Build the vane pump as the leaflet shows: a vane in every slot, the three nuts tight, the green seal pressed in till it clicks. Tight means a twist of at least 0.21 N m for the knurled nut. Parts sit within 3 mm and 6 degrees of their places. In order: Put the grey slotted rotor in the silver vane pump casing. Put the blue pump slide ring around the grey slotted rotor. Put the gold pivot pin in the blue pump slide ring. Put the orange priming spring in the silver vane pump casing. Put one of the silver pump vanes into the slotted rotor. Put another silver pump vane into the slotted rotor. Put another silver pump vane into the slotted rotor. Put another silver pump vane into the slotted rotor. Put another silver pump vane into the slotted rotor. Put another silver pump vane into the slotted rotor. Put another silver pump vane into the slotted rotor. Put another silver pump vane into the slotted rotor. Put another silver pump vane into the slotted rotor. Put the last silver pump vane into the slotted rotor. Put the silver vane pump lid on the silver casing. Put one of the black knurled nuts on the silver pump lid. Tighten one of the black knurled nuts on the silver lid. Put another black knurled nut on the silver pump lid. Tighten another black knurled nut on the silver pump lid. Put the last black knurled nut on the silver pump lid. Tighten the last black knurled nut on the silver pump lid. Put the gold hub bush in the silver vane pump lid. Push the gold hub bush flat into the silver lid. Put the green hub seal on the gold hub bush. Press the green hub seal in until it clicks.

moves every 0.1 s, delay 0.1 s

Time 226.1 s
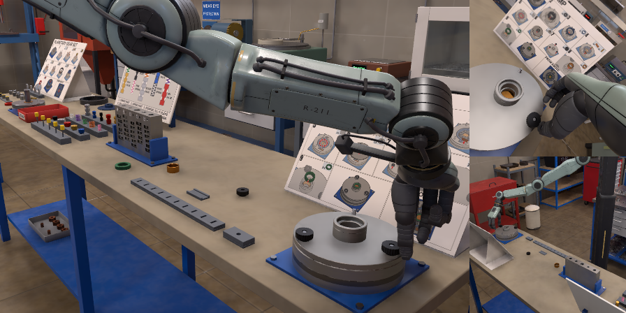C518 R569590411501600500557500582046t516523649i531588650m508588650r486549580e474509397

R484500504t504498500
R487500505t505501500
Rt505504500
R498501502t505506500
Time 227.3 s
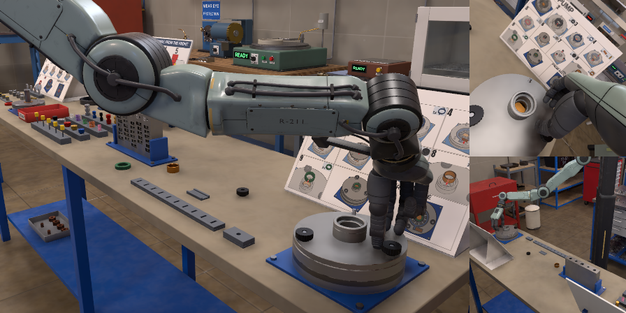C518 R563590420500600500558500582041t523527649i531588650m508588650r486549580e465523402

R518500501t497498500
R512500495t497495500
R507500490t497494501
R505500488t499495500
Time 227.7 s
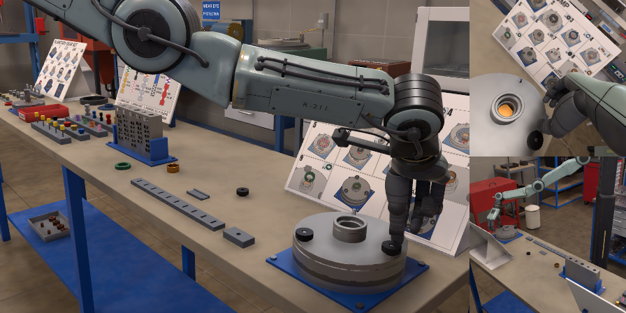C518 R570591419500600500557500582041t520528648i531588650m508588650r486549580e474510402

R504500488e514468492
R501501488t499494500e504486494
R496500488t499493501e490519496
R492501489t499492501
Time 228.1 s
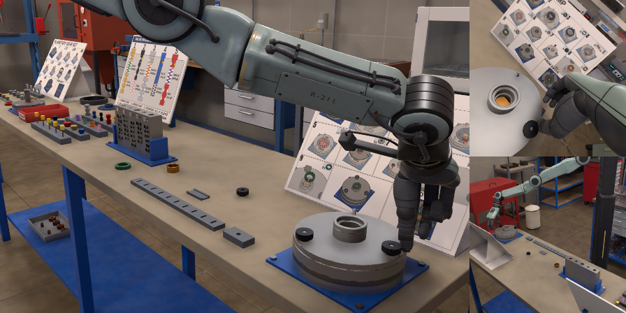C518 R571590415501600500557500582040t519529648i531588650m508588650r486549580e479500399

R491501490t501491502
R490501493t502492501
R487501499t503494501
R484501504t504498500
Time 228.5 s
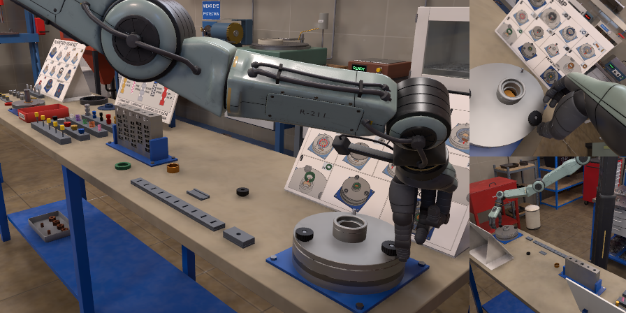C518 R567590411501600500557500582049t517520649i531588650m508588650r486549580e472511397

R487500505t505501500
Rt506504500
Rt505506500
Rt503507500
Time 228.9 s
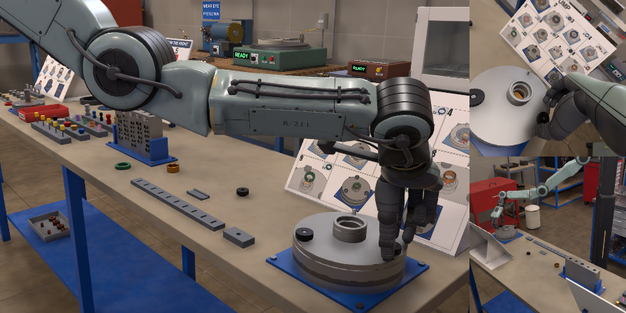C518 R563590412501600500557500582052t519517649i531588650m508588650r486549580e466521398

R500501501t502503500m501499500
R496500497t500502500i500496500m501496500
R492500491m500495500
R493500490i500495500m500495500
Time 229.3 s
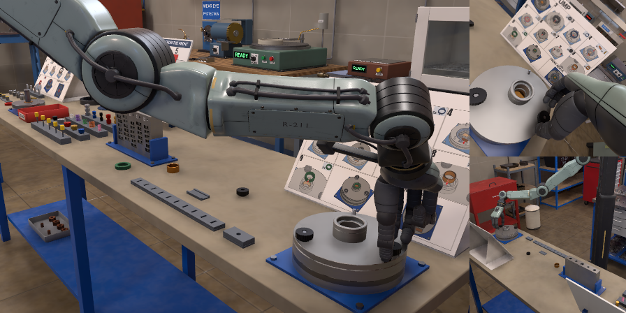C518 R562590411500600500557500582047t520519649i531586650m509586650r486549580e465521398

Ri500495500m500495500
R500500498i500495500m500495500
Ri500495500m500495500
Ri500495500m500495500
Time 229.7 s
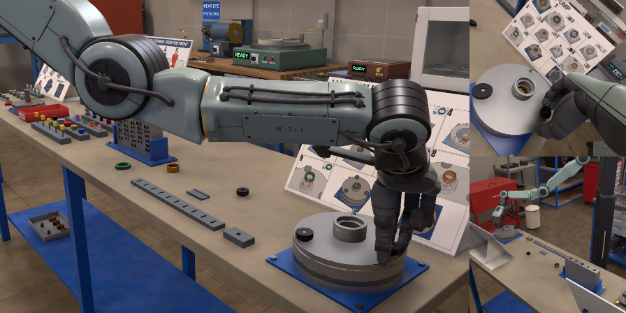C518 R561590408501600500557500582041t520519649i531580650m508579650r486549580e464523397

Ri500495500m500495500
Ri500495500m500495500
Ri500495500m500499500
Rt500508499i500498499m500498499
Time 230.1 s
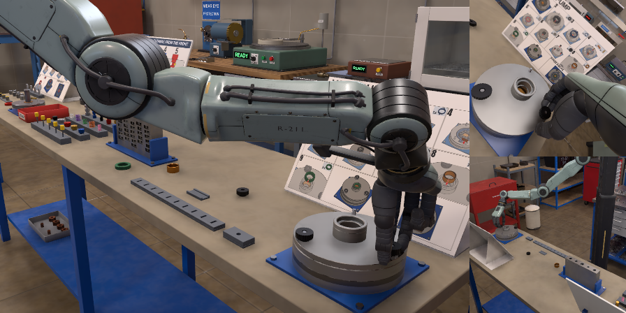C518 R561590408501600500557499582036t520519649i531575650m508575651r486549580e464523397

Rt500517497i499495498m499494497r500500497
Rt501526494i498491496m499489495r500500496
Rt502526493i498488496m499487494
R499499499500508500500t502520495r500500497
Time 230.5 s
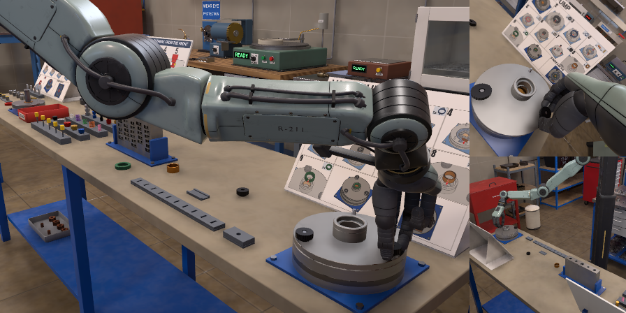C518 R561591409501600500557500582021t520533647i530573649m508573649r486549577e464523397

R499499499500520500500t502521494i498486496m500486494r500500497
R499499499500526500500r500500497
R499499499500528500500r500501497
R499499499500529500500r500501497
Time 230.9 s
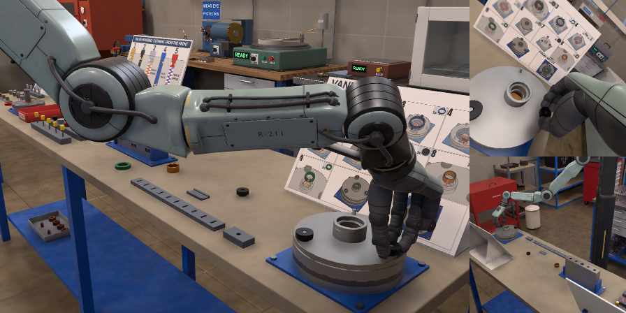C518 R561590408500600500579500561020t520533647i531573650m509573649r486549573e457531400

R499499499499529500500
R499499500499528500500m498485494r500501497
R499499501500528499500
R499499500500529499500
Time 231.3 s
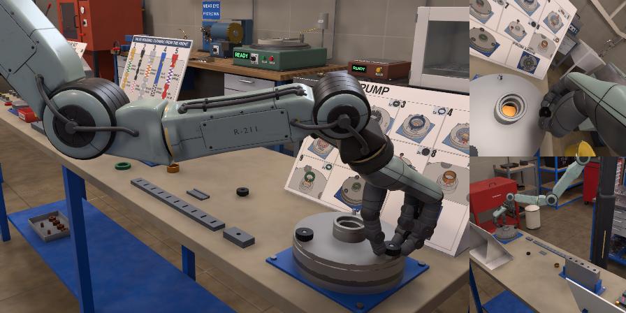C518 R561590408500600500598500522020t519533647i531572650m508573650r486550570e448539405

R499500500499529500500r500501498
R499500500499528500500
R499499500500528500500
R499499500500521500500
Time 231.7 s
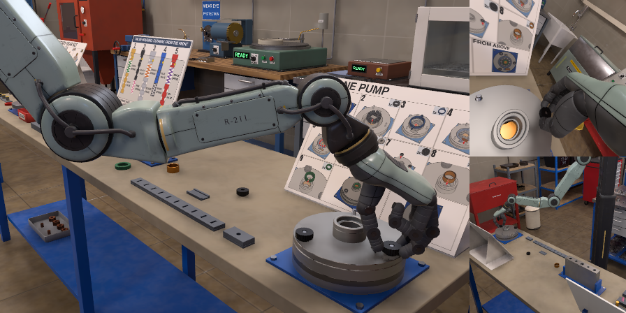C518 R561590408501600500598499479020t517533647i531572650m507573650r486551567e445542411

R499499500499510500500t507522494
hold
hold
R498499500500514501500
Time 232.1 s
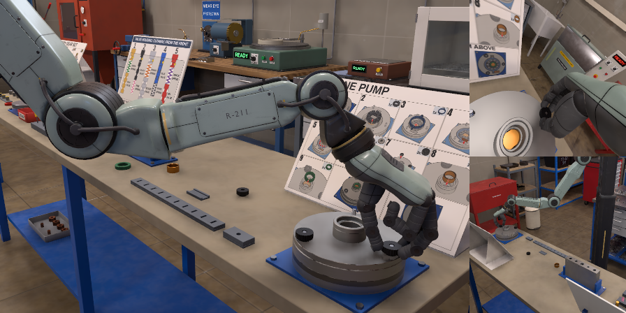C518 R562590408501600500594499466020t516533647i531571649m507573650r486551567e445542413

R498500500500527501500
R498500500500532500500
R498499500500532500500t509522494
R498499500499521501500
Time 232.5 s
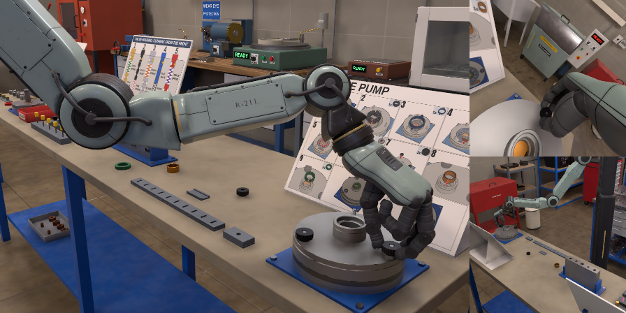C518 R562590408501600501575499434019t517534647i531571649m507573650r486551567e449539417

R498499499499508501500
R498499500t509521494m500483492
hold
R498500500500503500500
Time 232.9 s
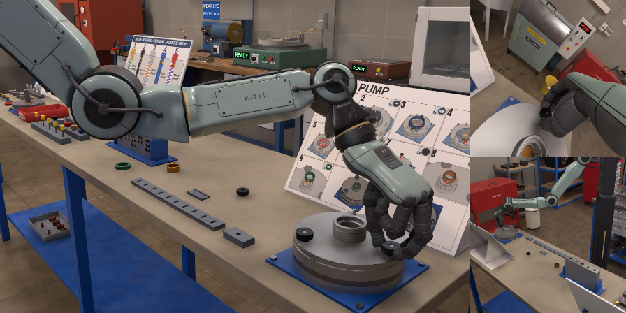C518 R562590408501600500566499425019t517533647i531570649m509574650r486551567e452536419

R498500500500514500500
R498500501500526501500t510522493
R498500501500529501500
R498500501500528501500
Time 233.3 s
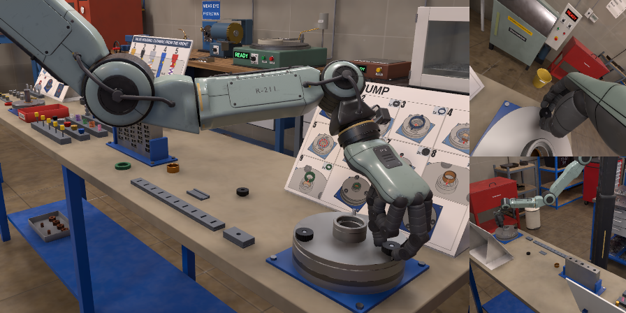C518 R562590408501600500545499411020t517533647i531570649m510574650r486551567e457532421

R498500501500523501500
R496500501500513501500i498491496m497481491
hold
Rt499517495i498494498m498480491
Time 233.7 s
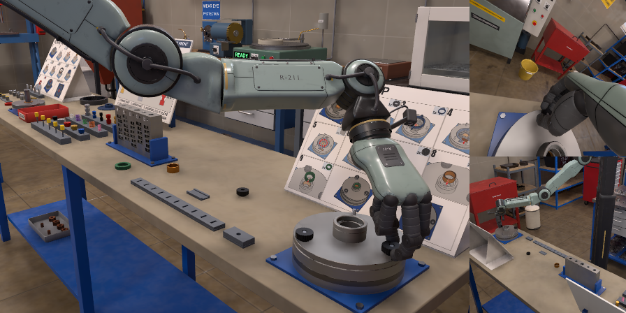C518 R563590408501600500521499402014t527537647i530567648m509574651r486551567e466521424

hold
R498498500500500500500t497516495
hold
Rt496517495
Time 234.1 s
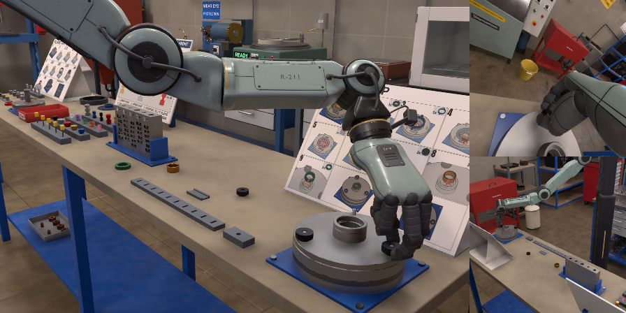C518 R563590408501600499522499402015t526536647i529567648m509574650r486551567e466521424

hold
R499499500500500500500
hold
Rt496518494i500496498
hold
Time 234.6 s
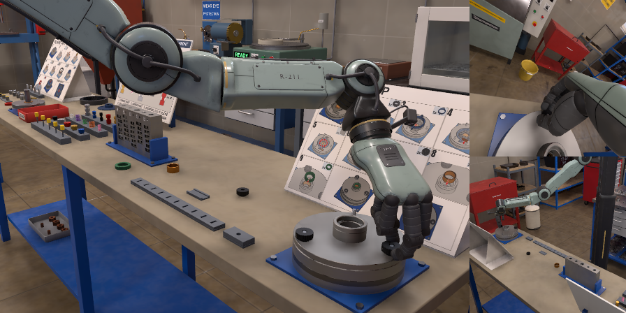C518 R563590408502600499522499402015t526535647i530566648m509573650r486551567e467520424

R499499500500500500500t495518494i500497499
hold
Rt494519494i500498499
hold
Rt495516495m498484492
Rt497508498i500499500m499492497
Rt501500500i500500501m501500500
R499500500t500499500i500501500m501500500
Ri500501500m500501500
Rt499499500i500502500
Rt499499500i500503500m500502499
Rt498494500i500509501m500506499r500499502
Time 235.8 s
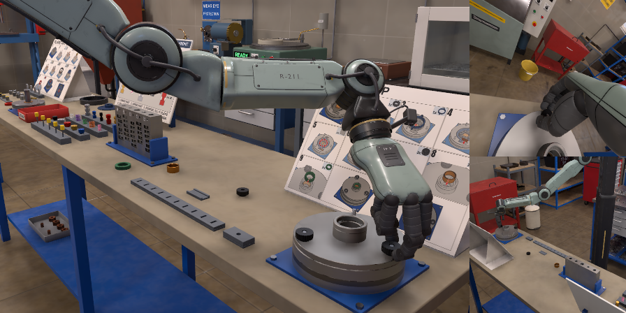C518 R563590408502600499522499402019t526533648i530567648m509575651r486551567e467520424

Rt496490500i500516501m499512499r500498506
Rt495489501i500516502r500499506
Rt496495501m499506500r500499507
Rt498500500r500499506
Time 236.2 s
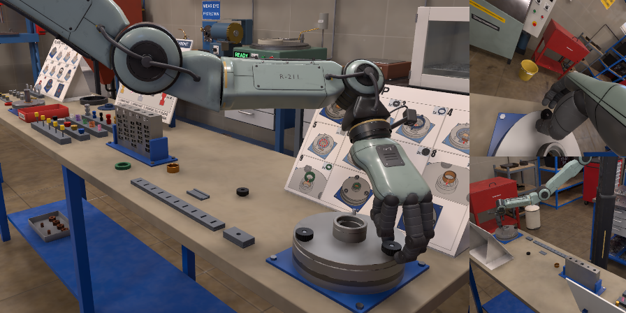C518 R563590408502600499522499402040t522524648i531582649m509585650r486550572e467520424

R500499500t499503500i500502500r500499505
R498494501500501501500t499503500r500499503
R494486502r500500502
R491481508501497501500
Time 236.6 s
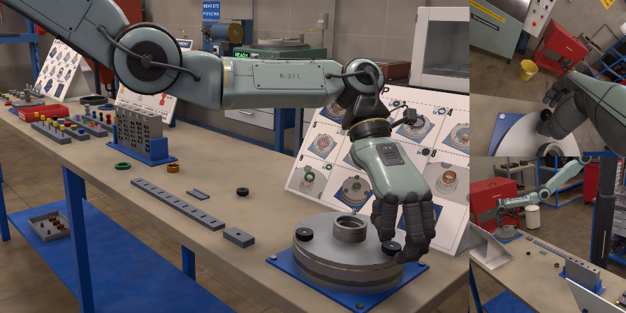C518 R562589408501600499521499402043t520524648i531586650m508587650r486548579e467520424

R488480516501492501500
R485484524500487500500
R481489530499483500500
R479494533499482501500
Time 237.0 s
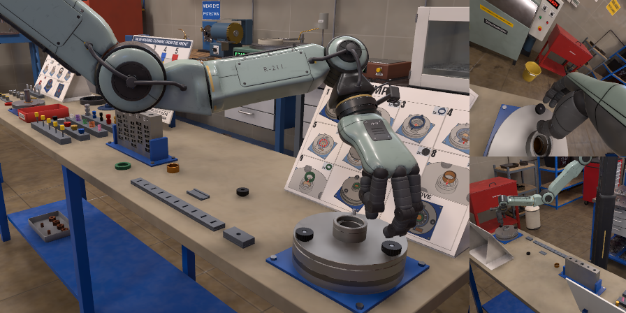C518 R557581415501600500532500405042t519525649i531587650m508587650r486549580e458529426

R480497533500482501500
R480499532500481500500
R480500532500481500500
R480500532501482501500
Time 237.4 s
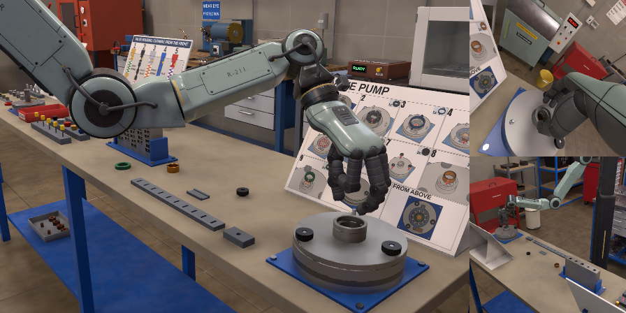C518 R548579429501600499558499418042t519525649i531587650m508587650r486549580e446540429

R480501533501482501500
R480502533500482500500
R480503533500482500500
R481503532500482501500
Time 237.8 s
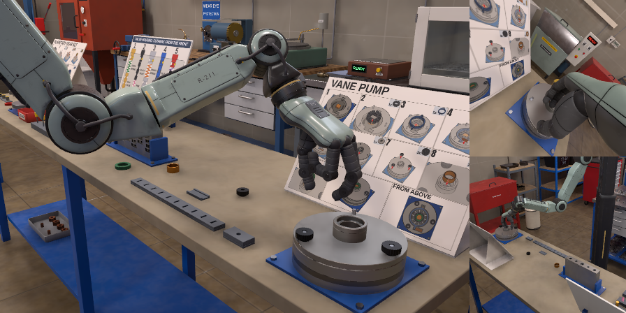C518 R539580444501600499578499438042t519525649i531587650m508587650r486549580e435546430

R481503532501481501500
R480504532501481500500
R480505532501482500500
R480505533501482501500
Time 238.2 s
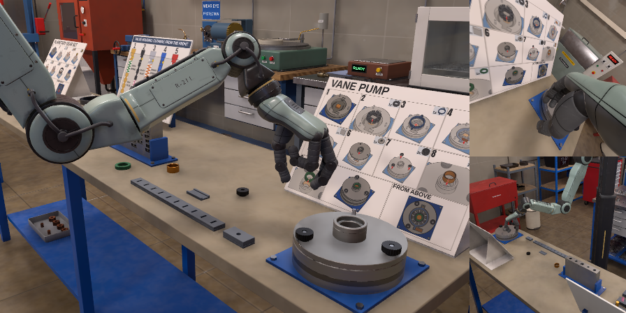C518 R531581458501600499593499463042t519525649i531587650m508587650r486549580e426550431

R481506532500482501500
R481507532500482500500
R480507532501482500500
R480507532501482500500
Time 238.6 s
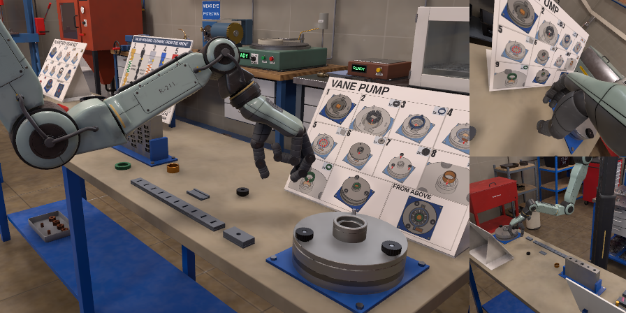C518 R522584473500600499600500490042t519525649i531587650m508587650r486549580e420552431

R480509532501482501500
R481511533501481501500
R481512532501481500500
R481514531500483500500
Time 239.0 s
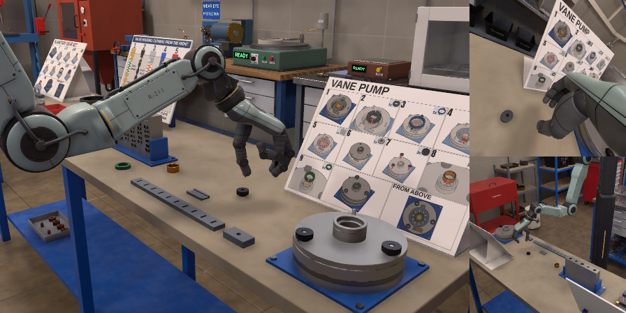C518 R513587488500600499598500519042t519525649i531587650m508587650r486549580e416554432

R481517530500484500500
R486518523501487500500
R492518514501491501500
R496512507
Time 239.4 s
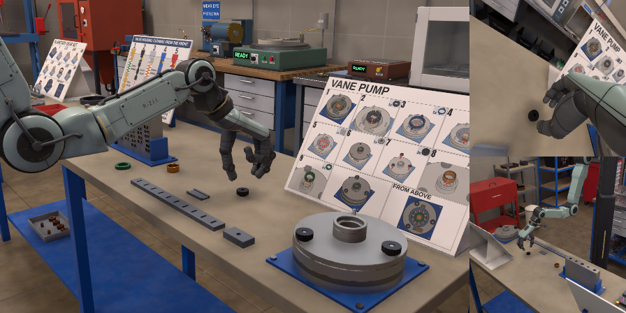C518 R505595500501600499591500542042t519525649i531587650m508587650r486549580e413554432

R499504502501499500500
hold
hold
R501507499
